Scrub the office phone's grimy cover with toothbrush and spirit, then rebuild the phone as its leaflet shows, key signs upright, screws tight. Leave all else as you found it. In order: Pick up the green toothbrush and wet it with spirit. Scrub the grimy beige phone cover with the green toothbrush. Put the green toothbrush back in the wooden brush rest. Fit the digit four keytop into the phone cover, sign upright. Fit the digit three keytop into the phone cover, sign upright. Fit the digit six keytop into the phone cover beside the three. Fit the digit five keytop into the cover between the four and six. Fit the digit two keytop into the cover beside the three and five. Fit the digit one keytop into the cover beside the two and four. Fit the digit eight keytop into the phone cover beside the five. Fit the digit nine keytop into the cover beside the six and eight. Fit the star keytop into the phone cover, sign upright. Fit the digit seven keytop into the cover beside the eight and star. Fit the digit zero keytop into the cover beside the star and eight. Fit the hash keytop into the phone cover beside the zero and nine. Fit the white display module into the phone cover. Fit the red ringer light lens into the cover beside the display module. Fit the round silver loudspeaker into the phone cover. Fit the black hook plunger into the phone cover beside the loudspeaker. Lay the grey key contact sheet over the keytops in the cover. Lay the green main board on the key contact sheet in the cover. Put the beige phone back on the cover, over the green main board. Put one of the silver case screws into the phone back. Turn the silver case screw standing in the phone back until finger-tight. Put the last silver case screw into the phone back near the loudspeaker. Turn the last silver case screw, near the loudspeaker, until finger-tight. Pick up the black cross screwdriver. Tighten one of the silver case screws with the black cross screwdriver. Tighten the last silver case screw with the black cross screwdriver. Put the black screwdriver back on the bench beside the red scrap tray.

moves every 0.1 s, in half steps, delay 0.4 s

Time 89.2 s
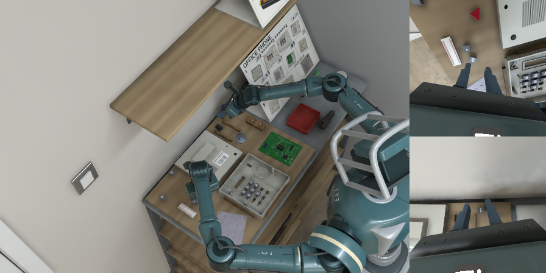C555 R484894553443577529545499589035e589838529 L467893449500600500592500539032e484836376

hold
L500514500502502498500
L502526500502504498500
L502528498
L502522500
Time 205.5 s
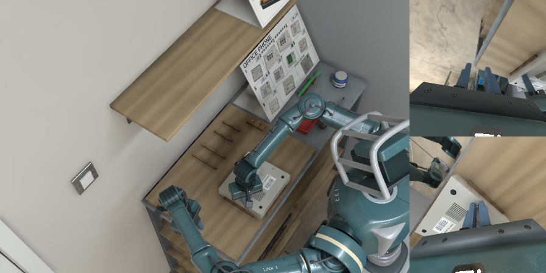C555 R505895448501600501402501479008e560815492 L463875409530594485545500590030e486826353

R500504500500504498500
hold
hold
R500504500500498500509
hold
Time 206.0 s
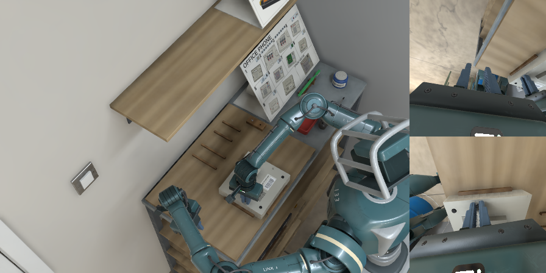C555 R505895448500600500413500549008e561811489 L463875409530594485545500590030e486826354

hold
hold
R497500504
R498486508500496500500
R500470512500488500500
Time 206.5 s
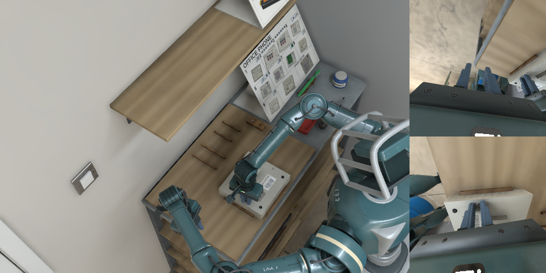C555 R505895448501600501413500550016e560811489 L463875409530594485545500590030e486826353

R504468531500468500500e515486524
R505480554500448500507e522494541
R508492569500434500500e524504552
R509498575500426500500e527512557
R508500577500424500500e527516555
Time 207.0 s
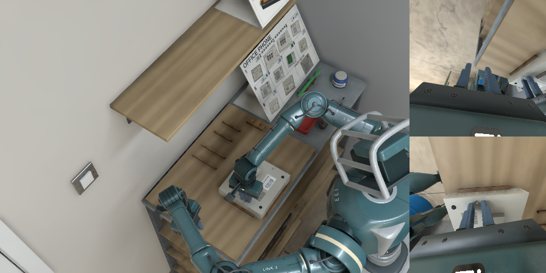C555 R505892450501600501411500546017e561810491 L463875409530594485545500590030e486826354

R508502579500424498500e528516551
R508500581500424498500e529518549
R508500579500424500500e529516545
R508500577500424500500e530516541
R508500579500424500500e529518539
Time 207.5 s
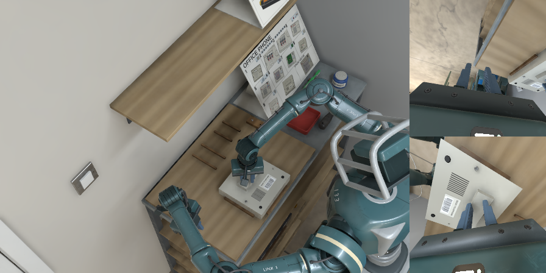C555 R507889468501600501401501487024e569811504 L463875409530594485545500590030e486826353

R506500577500424500500e530516535
R508500579500424500500e528512530
R508500579502424498500
R506500579502424500500
R508500579500424500500
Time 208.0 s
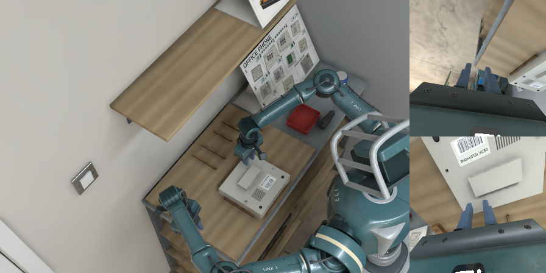C555 R510889490501600501435501424024e577816517 L463875409530594485545499590030e486826353

R508500579500424498500
R508500579502424498500e517514516
R506500579502424500500e518510514
R508502579500424500500e514512511
R508502579500424500500e510516510
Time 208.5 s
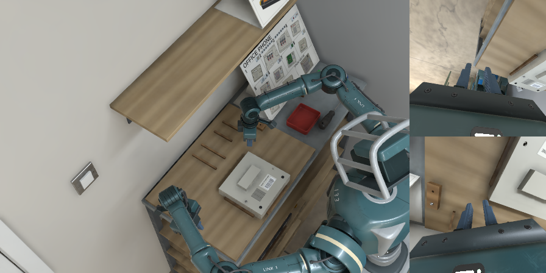C555 R512889512501600501501501400024e585821525 L463875409530594485545500590030e486826353

R507506575502428500500e507516508
R505512566502436500500e499518504
R505522546502454500500e499520504
R503526525502476500500e498514502
R500518510502490500500
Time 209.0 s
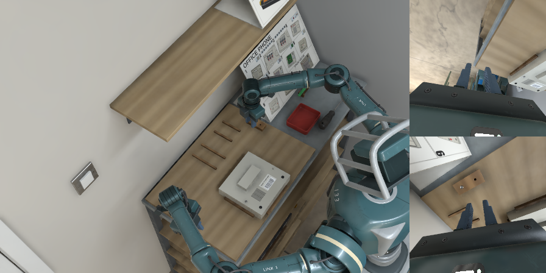C555 R515889534501600501566501425024e589825528 L463875409530594485545500590030e486826353

hold
R500498498500500500500
hold
R500500500
R504504499
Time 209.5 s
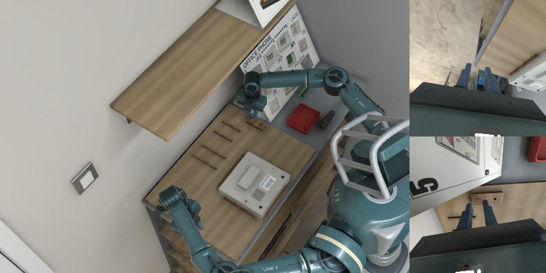C555 R516894545500600502588501453024e589829529 L463875409530594485545500590030e486826353

R509510498
R508518500498502500500
R502524498
R498524500500500500500
R498520500
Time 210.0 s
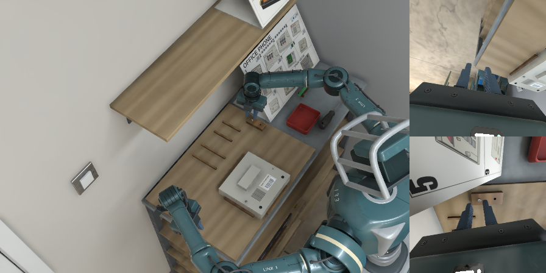C555 R516895544500600502589501454024e589829529 L463875409530594485545500590030e486826353

R500514500
R500508500
hold
R500500500500500500483
hold
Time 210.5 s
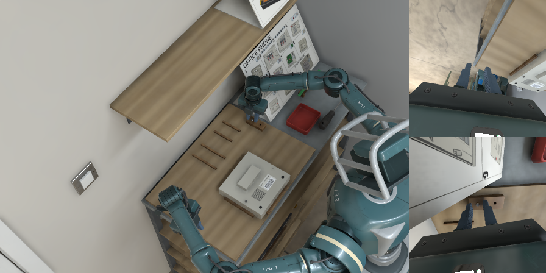C555 R517900544500600502588501453024e590832530 L463875409530594485545500590030e486826354

hold
hold
R500500500500500500497
hold
hold
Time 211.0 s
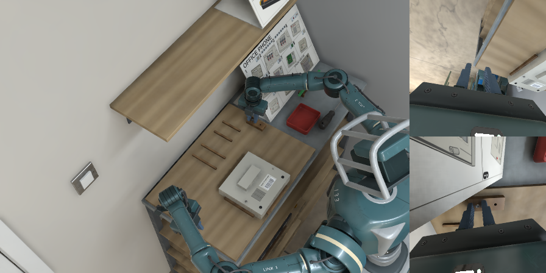C555 R517901544500600502588500453014e590832530 L463875409530594485545500590030e486826354

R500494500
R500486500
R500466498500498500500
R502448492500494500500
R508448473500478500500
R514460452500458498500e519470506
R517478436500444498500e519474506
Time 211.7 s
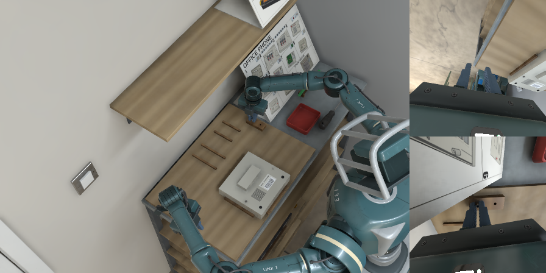C555 R517900544500600502588501453008e590832530 L463875409530594485545500590030e486826354

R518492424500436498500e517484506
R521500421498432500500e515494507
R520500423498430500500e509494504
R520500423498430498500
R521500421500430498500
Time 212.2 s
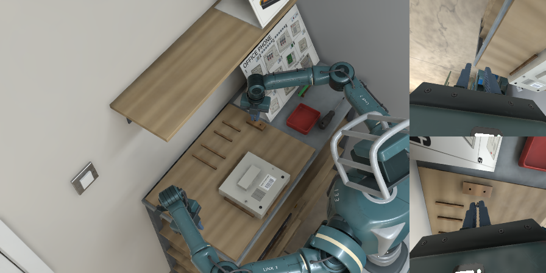C555 R519889535500600502598500480008e594825531 L463875409530594485545500590030e486826354

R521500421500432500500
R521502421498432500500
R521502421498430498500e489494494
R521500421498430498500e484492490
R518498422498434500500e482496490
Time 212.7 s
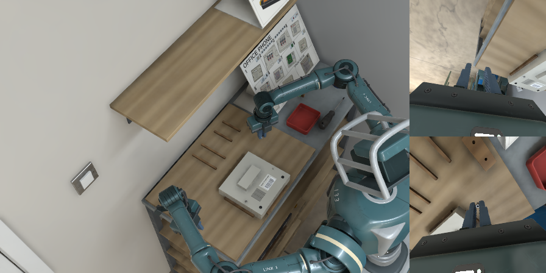C555 R525888513500600502589499545008e596823532 L463875409530594485545500590030e486826354

R519500428500438500500e478498487
R516500444500450500500
R510500463498468500500
R504500482498484498500
hold
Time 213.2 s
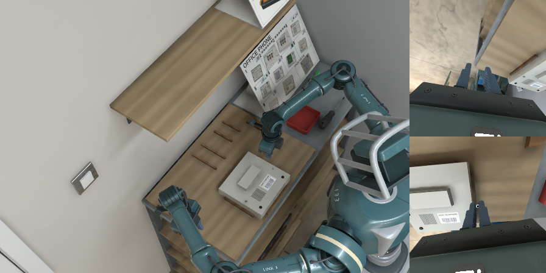C555 R530888491500600501543499590008e593822530 L463875409530594485545500590030e486826354

R500500500
hold
R500502500
R500510500500500502500
R500518500
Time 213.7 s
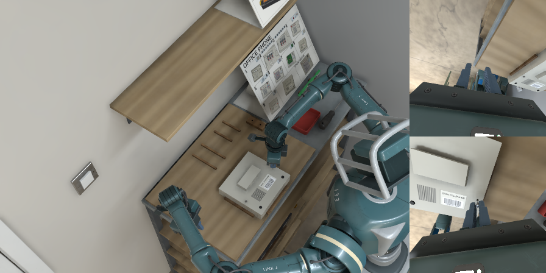C555 R532888482501600501516498599008e590822528 L463875409530594485545500590030e486826354

R502516502500500502500
R500510500
R500508500
R500508500
R500508500
R500508500
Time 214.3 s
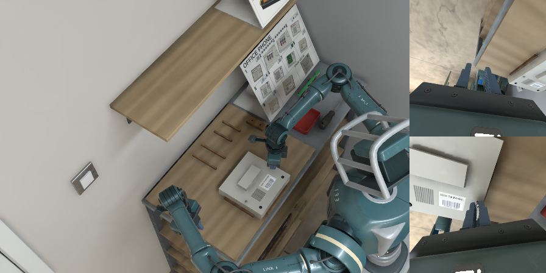C555 R532891482499600501516499599008e590824529 L463875409530594485545500590030e486826353

R500506500
R500510500
R500512500
R500508500
hold
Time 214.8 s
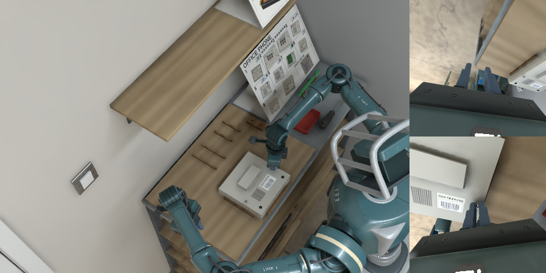C555 R532893482499600501516499599008e590825529 L463875409530594485545500590030e486826354

hold
hold
R502504500500548500500e498494498
R502504500500596500500
R502504500500610500500
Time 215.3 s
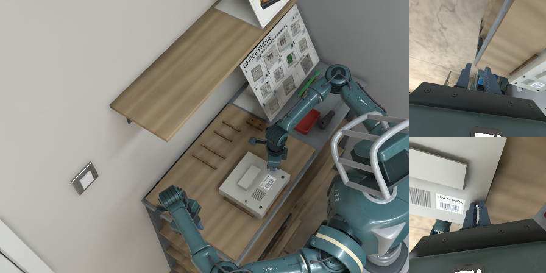C555 R532894482499600501516499599008e590826529 L463875409530594485545500590030e486826353

R502504500500612500500e498492498
R502504500498614500500
R502504500498614500500e498492498
R502504500500612498500
R502504500500612498500
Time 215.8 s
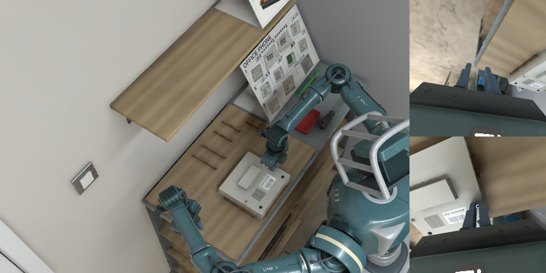C555 R532894482499600502574500568008e590825529 L463875409530594485545500590030e486826353

R502504500500614500500e497490495
R502504500500614500500
R502504500500612500500
R502504500498612500500e497492495
R502504500498614500500
